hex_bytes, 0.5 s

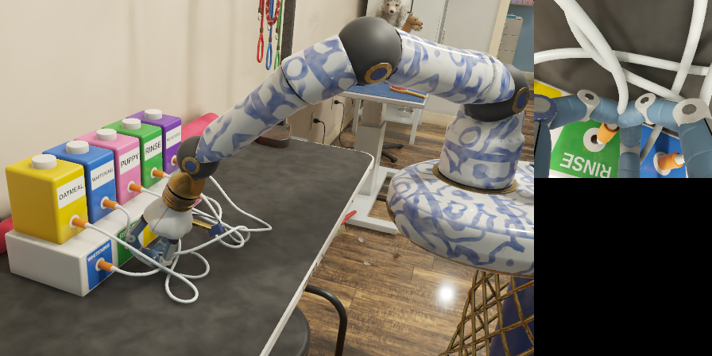R -190 553 847, -38 91 16, -41 -2 -91, 0, tips 0 -10 131, 1 0 130, -2 9 131. Base. Camera 582, 3 40 92, 100 -7 0

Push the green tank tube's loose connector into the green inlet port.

81A7F07EA80E827811D568008008008008008008008008008067FD800
